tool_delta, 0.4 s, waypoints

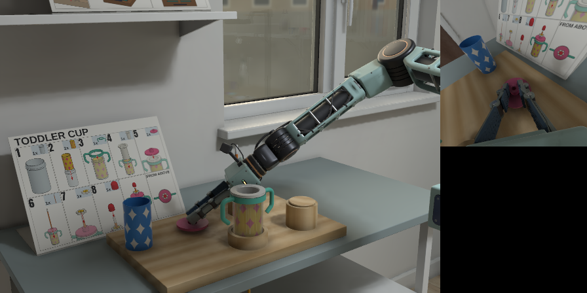R -71 497 1221, -79 61 -7, -9 0 100, 23. Camera 1362, 0 25 97, 100 2 0

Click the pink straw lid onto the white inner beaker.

R612490400500500500492
